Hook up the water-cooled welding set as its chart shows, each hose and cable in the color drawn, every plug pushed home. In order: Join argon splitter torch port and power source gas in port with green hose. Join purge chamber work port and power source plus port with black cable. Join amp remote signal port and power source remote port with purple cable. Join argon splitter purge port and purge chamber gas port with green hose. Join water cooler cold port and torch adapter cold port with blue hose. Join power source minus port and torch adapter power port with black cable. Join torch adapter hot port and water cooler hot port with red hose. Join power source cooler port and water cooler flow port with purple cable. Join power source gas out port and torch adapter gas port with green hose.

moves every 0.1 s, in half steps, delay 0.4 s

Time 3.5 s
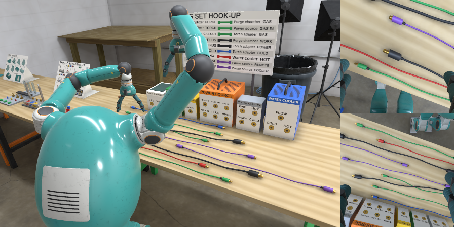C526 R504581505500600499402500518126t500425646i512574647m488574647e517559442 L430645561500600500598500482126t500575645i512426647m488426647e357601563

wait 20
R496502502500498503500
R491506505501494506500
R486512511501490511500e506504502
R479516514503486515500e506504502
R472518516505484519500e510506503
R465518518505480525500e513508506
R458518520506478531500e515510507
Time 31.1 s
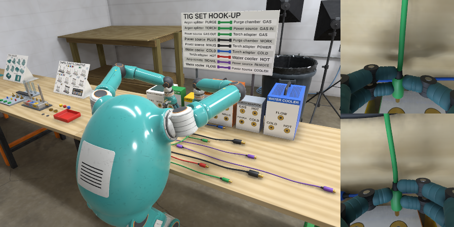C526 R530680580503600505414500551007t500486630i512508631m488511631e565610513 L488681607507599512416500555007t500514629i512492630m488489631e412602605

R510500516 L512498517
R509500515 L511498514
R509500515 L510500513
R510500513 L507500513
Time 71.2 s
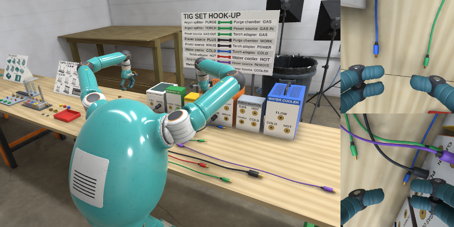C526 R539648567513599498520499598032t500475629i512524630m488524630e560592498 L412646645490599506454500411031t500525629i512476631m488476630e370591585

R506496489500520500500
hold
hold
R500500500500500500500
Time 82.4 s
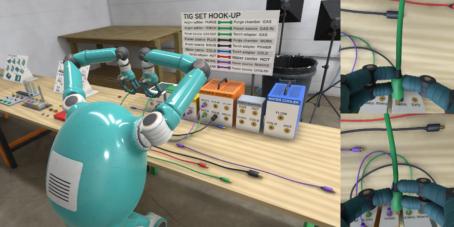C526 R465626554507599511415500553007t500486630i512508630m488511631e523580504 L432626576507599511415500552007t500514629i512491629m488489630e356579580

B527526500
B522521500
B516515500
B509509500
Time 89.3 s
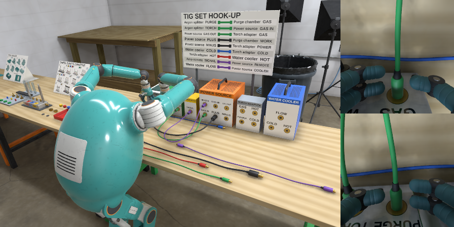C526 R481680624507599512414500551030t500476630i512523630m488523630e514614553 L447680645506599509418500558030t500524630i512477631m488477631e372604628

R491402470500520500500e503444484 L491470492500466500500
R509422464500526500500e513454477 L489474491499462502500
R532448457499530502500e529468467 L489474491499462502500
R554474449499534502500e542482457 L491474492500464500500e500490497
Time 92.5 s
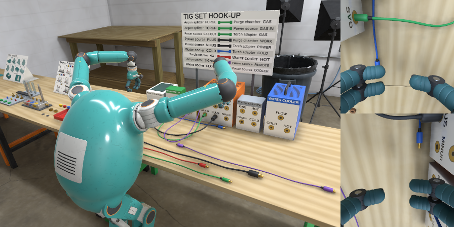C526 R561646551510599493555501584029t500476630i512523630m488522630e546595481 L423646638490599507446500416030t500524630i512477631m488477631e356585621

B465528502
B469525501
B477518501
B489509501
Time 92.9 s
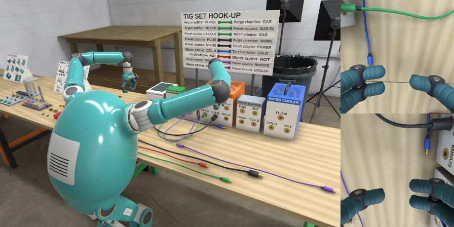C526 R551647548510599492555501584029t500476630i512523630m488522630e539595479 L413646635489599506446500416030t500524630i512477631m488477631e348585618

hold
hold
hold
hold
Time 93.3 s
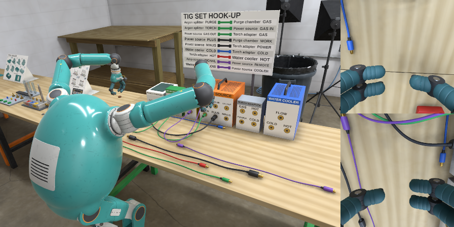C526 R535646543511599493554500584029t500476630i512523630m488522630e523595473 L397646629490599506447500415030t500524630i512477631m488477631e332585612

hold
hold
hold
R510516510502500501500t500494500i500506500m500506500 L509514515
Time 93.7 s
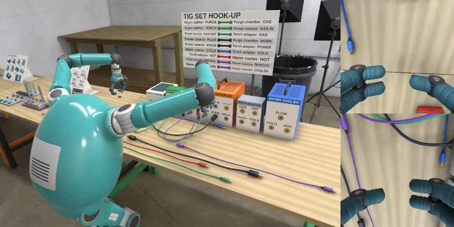C526 R536647544510599493554500584029t500476630i512523630m488522630e522595473 L398646630489599506447500415030t500524630i512477631m488477631e331585612

R519530521502500504500t500488504i500514507m500515507 L514528530
R525540526t500485511i500521516m500521516 L523538539
R527542527502498504500t500476515i500525515m500525515 L524540543
R527542527502498504500t500473512i500523509m500523509 L523540542
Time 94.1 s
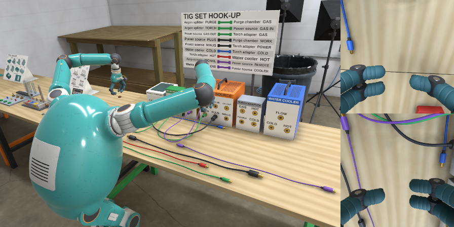C526 R536647544510599493554500584030t500476630i512523630m488523630e522595473 L398646630489599506447500415030t500524630i512477631m488477631e331585612

R527540527502498504500t500471506i500525503m500525503 L523538542
R526540529503498503500t500479502i500519501m500519501 L524540543
R527542527503500503500t500484500 L523540542
R527542527502500504500t500491499i500509499m500509499 L523540542e536520506
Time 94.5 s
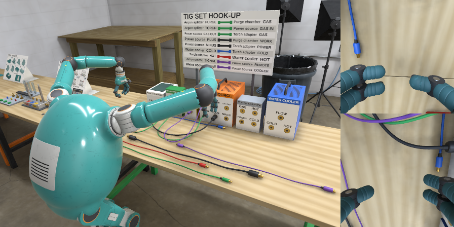C526 R542655549507600494554501584075t500455642i512547646m488547646e523597478 L403655638489599506447499415030t500524630i512477631m488477631e337589614

R525542526502498504500 L523540542e537520505
R522542523503498503500 L524538543
R518544519503500503500i500501500m500501500 L523540542
R511542514 L523536539
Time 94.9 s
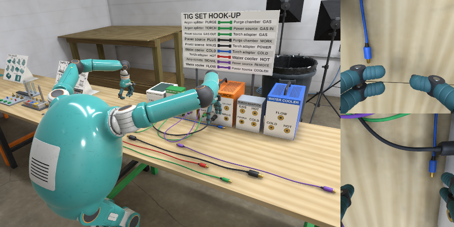C526 R547664555504600495553502585125t500428646i512569647m488569647e524602485 L408663647489599506447499415030t500524630i512477631m488477631e344594616

R508542509 L519532534
R505542504e500510510 L511518522
R502540504 L502506507
R500536503
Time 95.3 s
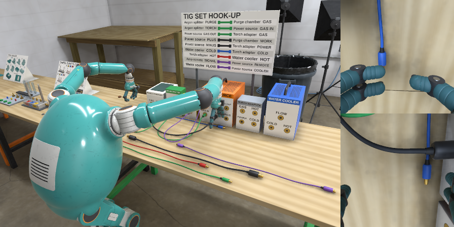C526 R552674560501600497553502585126t500425645i512574646m488574646e524607492 L412672656489599506448499415030t500524630i512477631m488477631e354600617

R498534496
R493522484
R484512469
R479504460
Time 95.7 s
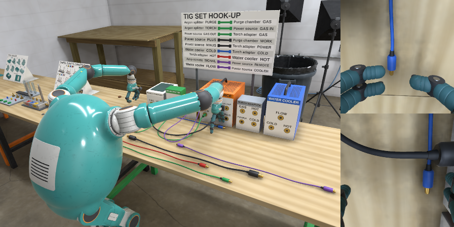C526 R552682561501600497552502585126t500425645i512574646m488574647e524610494 L414675660489599506447500415030t500524630i512477631m488477631e359604618

R474500456
R475500454
R475500454
R476500457
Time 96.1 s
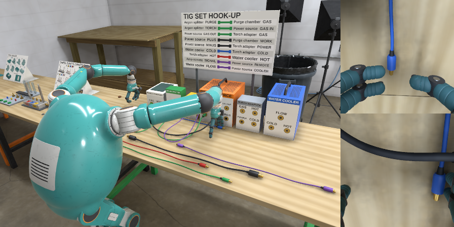C526 R550687557502600497552501585126t500425645i512574646m488574647e524611491 L414675660489599506447500415030t500524630i512477631m488477631e358604618

R477500461
R486500476
hold
hold
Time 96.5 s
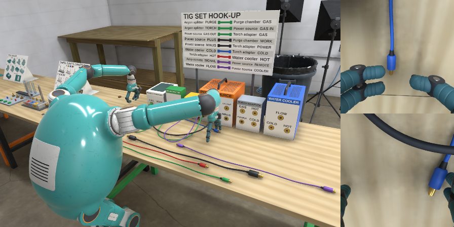C526 R544687547502600497553501585126t500425645i512574646m488574647e525608480 L414675660489599506447500415030t500524630i512477631m488477631e358604618

hold
hold
R500478500t500505500i500495500m500496500
R500458503t500513500i500487500m500488500
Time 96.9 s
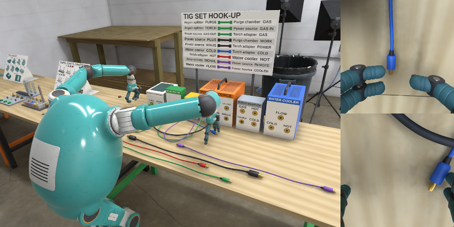C526 R542687542502600497553501585126t500425645i512574646m488574647e525607474 L414675660489599506447500415030t500524630i512477631m488477631e358604618

R502458510498506499500i500488500m500488500 L500500500
R503470518497514497500t500510500i500489500m500489500e498488519
R504486529497522495500t500507500i500489500m500489500
R507496536497528495500t500506500i500488500m500489500
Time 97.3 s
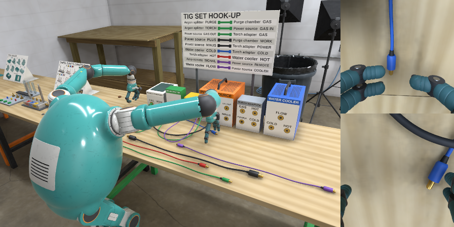C526 R542684543501600497553502585126t500428646i512571647m488572647e525607474 L414675660489599506447500415030t500524630i512477631m488477631e358604618

R507502539497532495500t500505500i500488500m500489500
R508502540495532493500t500506500i500488498m500489500
R507502539495530493500t500507500i500488493m500489495
R507504536497528495500t500508500i500488488m500489491
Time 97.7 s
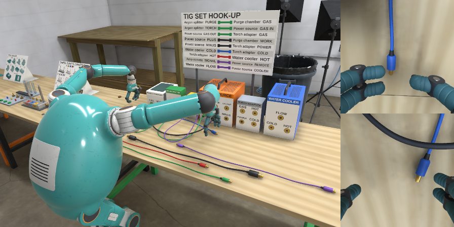C526 R543678547504600495563502578099t500441646i512556647m488557647e525605477 L414675660489599506447500415030t500524630i512477631m488477631e358604618

R502502523498518496500t500509499i500488486m500487485
Rt500509496i500489490m500489488
R500500500t500509492i500490495m500489492
Rt500509489i500497498m500492497
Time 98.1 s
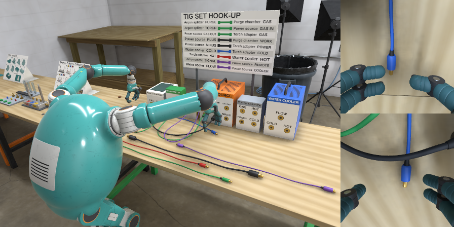C526 R545679556506599491579501561077t500448646i512540643m488543645e524607488 L414675660489599506447500415030t500524630i512477631m488477631e358604618

Rt500512487i500496499m500497499
Rt500511491m500497500
Rt500509495m500498500
R501500498t500506498
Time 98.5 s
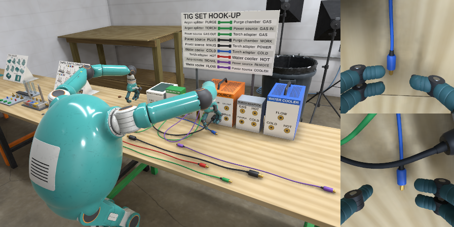C526 R545679558507599490582500557052t500459641i512527631m488529631e524607492 L414675660489599506447500415030t500524630i512477631m488477631e358604618

Rt500498503i500496499m500496499
Rt500502500i500499500m500499500
hold
R502500501m500501500
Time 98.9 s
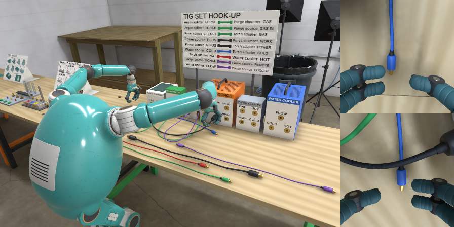C526 R545679558507599490582500557036t500472630i512525630m488525631e524607492 L414675660489599506447500415030t500524630i512477631m488477631e358604618

hold
R500500500m500501500
hold
hold
R505516507 L502520510t500501500i500498500m500498500
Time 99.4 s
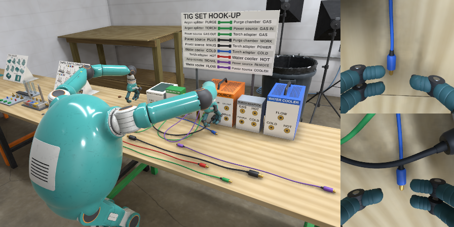C526 R545679558507599490582500557032t500474630i512524630m488523631e524607492 L414675660489599506447500415030t500524630i512477631m488477631e358604618

R508532512 L503544518
R508544512 L503560518
R505546507500502500500 L506562512
R502542501 L502552504e508526499
R500532500 L500538500e506514499
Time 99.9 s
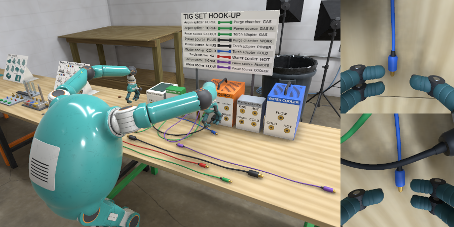C526 R546681558507599490582500557032t500475629i512524630m488524631e524608493 L414678661489599506447500415031t500524630i512477631m488477631e359605618

R500516500 L499520502
hold
R500500500
L501500498
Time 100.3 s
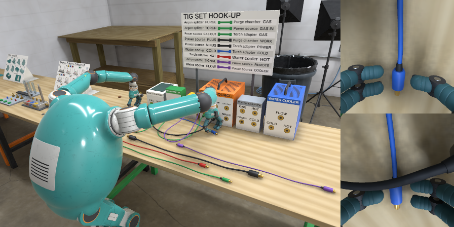C526 R547690560507599489583501556032t500475629i512524630m488524631e524613496 L415690663489599506447500415032t500525630i512476631m488475631e363613618

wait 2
R499502502t500505500i500495500m500495500 L500502500t500494500i500505500m500505500
R497504500 L501506498
R497504500m500495500 Li500505500m500505500
Rt500503500i500495500m500495500 Li500505500m500505500
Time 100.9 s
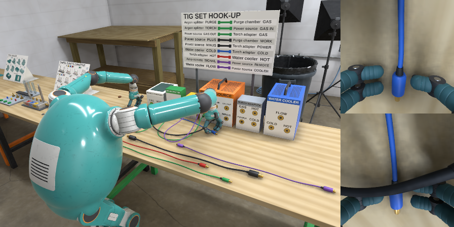C526 R547692560507599490583500556032t500475629i512524630m488524631e524614496 L415692664489599506447500415032t500525630i512476631m488475631e363614618

Rt500502500i500495500m500495500 Lt500498499i500505500m500505500
Rt500503500m500495500 Li500505500m500505500
Rt500503500i500495500m500495500 Lt500497499i500505500m500505500
Rt500504500i500495500m500495500 Lt500497500i500505500m500505500
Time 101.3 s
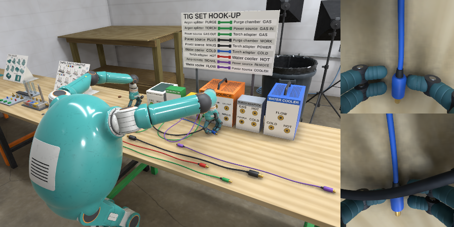C526 R546692560507599490583500556023t500479629i512519630m488519631e524614496 L415692663489599507447500415022t500519630i512480630m488480631e363614618

Rt500504500m500495500 Lt500497500i500504500m500505500
Rt500499500i500495501m500500499 Lt500502500i500504500m500500499
Ri500495500m500501499 Li500505501m500499500
Ri500495500 Lt500497498i500501499m500503498
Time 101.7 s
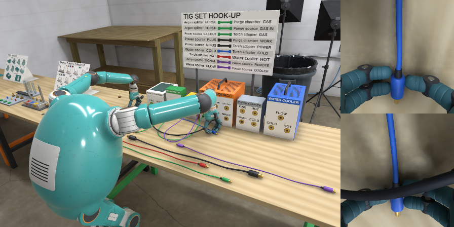C526 R546692560507599490583500556015t500482630i512514630m488514631e524614496 L415692663489599506447500415015t500517629i512486630m488485631e363614618

Rt500505498i500499499m500496499 Lt500489495i500505497m500509496
Rt500513493i500495496m500491496 Lt500483490i500509493m500514492
Rt500518489i500490493m500486493 Lt500487493i500509495m500511495
Rt500518489i500487492m500485492
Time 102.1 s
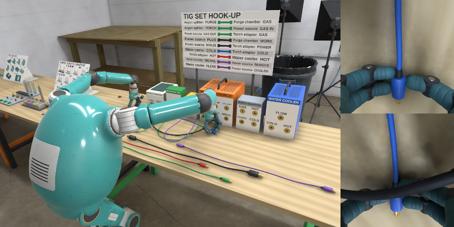C526 R546692560507599490583500556012t500482630i512509631m488514630e524614496 L415692663489599506447500415013t500519630i512490631m488486631e363614618

R500498497i500487492 L500496500t500488494m500511495
R496486489m500484492e502484488 L501474493i500510495m500512494
R490472477i500487492 L502452481t500487493
R484472453t500518488 L494444454m500513493
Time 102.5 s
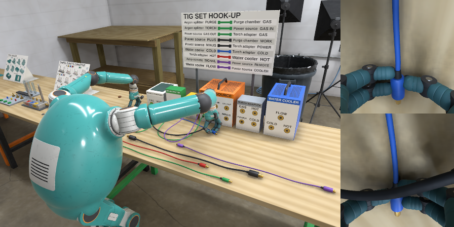C526 R546692560507599490583500556009t500485629i512509630m488513630e524614496 L415692663489599506447500415009t500515628i512490630m488488630e363614618

R477480433 L484450428t500486492i500511494
R472484423 L477460411m500514493e440446498
R471480422 L473468406t500484490i500513493m500515492
R470472426 L468468407i500513492m500516491
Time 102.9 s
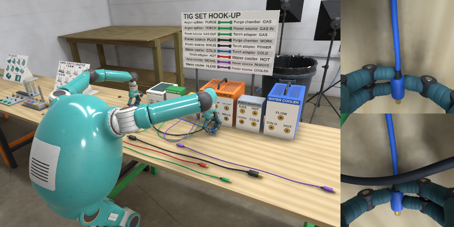C526 R545688556507599490582500557008t500485630i512508630m488512631e524611493 L416686660489599507447500415009t500515629i512490630m488488631e361611618

R470462432 L462466410
R470448439 L460458416
R470440445 L457452419e445466486
R470438448 L453450421e447466483
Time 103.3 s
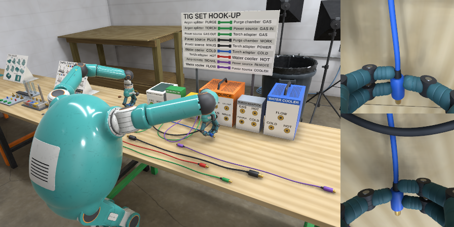C526 R539684540507599490583500556008t500485630i512508631m488513631e525606476 L410677641489599507447501415008t500514628i512490630m488488631e349600618

R473438447 L452450422e448468481
R473438447i500486491m500483491 L453450421e450470480
R472438449 L453450421e454470478
R470438448 L455450422
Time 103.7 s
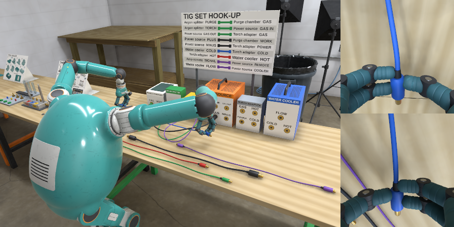C526 R532673527507599490583500556008t500485630i512508631m488513631e522600461 L402668623490599507447501415008t500514628i512490630m488488630e337593616

R474440450 L455452425
R477452458 L462460436
R483464471 L471468450
R491482485 L484482472
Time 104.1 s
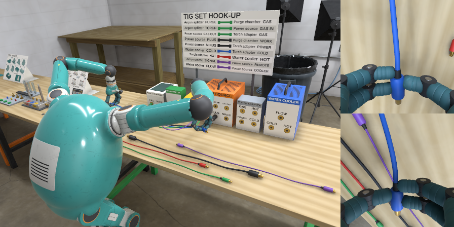C526 R526659516507599490583500556008t500485630i512508631m488512631e517597448 L392657606490599507447501415008t500514628i512490630m488488630e326586611

R498494496
hold
hold
hold
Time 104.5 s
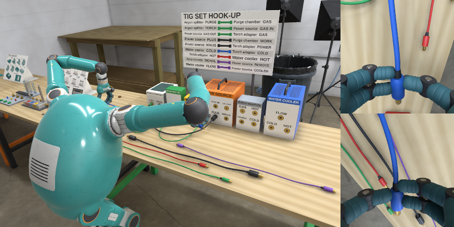C526 R521650508507599490583500556008t500485630i512508631m488512631e512595439 L384649593490599507447500415008t500514628i512490630m488488630e319583607

B494500500
B480500499
B465500499
B456500498
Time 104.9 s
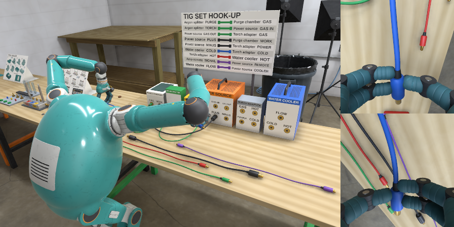C526 R521650508507599490583500556008t500485630i512508631m488512631e512595439 L384649593489599506447500415008t500514628i512490630m488488630e319582607

B458500498
B469500499
R505502507500498500500 B487500500
hold
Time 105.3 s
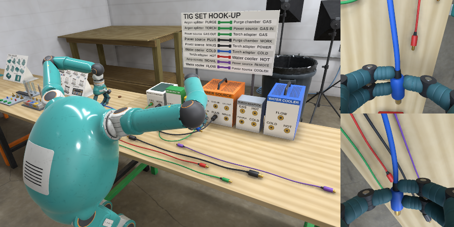C526 R516650499506599489583501556008t500485630i512508631m488512631e508595432 L379649585489599506447499415008t500514628i512490630m488488630e315582601

hold
R500502503
hold
hold
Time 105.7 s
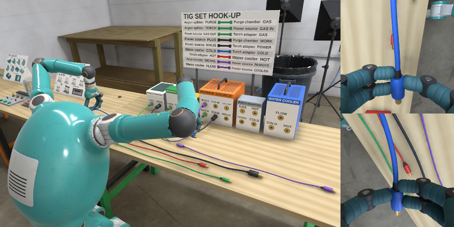C526 R510649488507599490582500557008t500485630i512508631m488512631e500595420 L373649574489599507447500415008t500514628i512490630m488488630e308582589

hold
hold
R484494513500486500500 L508494499500512500500
R469488529500472500500 L517486498500524500500
